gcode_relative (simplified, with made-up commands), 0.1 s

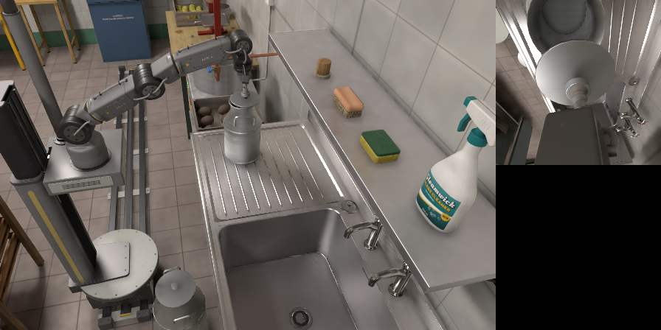R 697 -38 1255, 10 -1 -99, 99 12 10, 0. Camera 429 -1205 1992, 17 71 -68, 98 -22 2

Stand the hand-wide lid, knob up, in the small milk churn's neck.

G91 G1 X-0.1 Y14.2 Z-3.4 A-0.1 B0.0 C1.1 S0.0
